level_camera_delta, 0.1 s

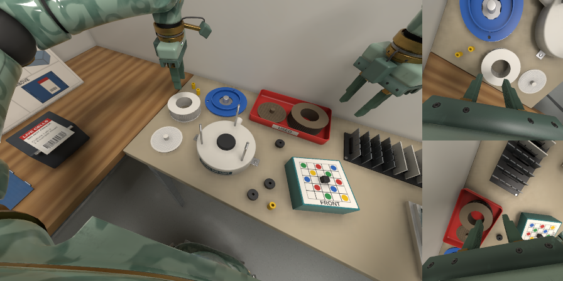R 354 268 291, -1 100 1, 26 1 -96, 42. L -98 294 428, 0 100 1, -10 1 -99, 42. Base. Head 17 56. Camera 406, 0 83 56, 100 0 0

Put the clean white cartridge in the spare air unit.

R522475490500500500500 L500526462499501500500 B500500500
